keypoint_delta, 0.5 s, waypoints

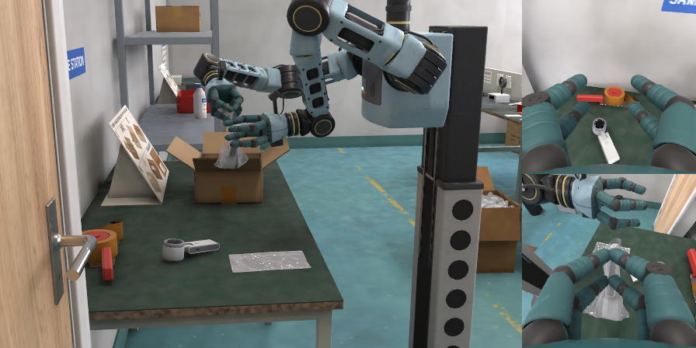R -82 252 1653, 34 49 -80, -92 0 -39, 0, tips 18 -5 131, 19 8 131, -19 7 132, -19 -8 132. L -71 273 1476, -97 10 -22, -23 -6 97, 48, tips 18 32 131, 19 -32 131, -19 -33 131, -19 32 131. Base. Camera 1328, 0 25 97, 100 1 0

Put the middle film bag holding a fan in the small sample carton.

R513434631470552530468552534t500513493i500479489m500478488r500523487 L468500543514509410553566458t500500500i500500500m500500500r500500500 B500500500
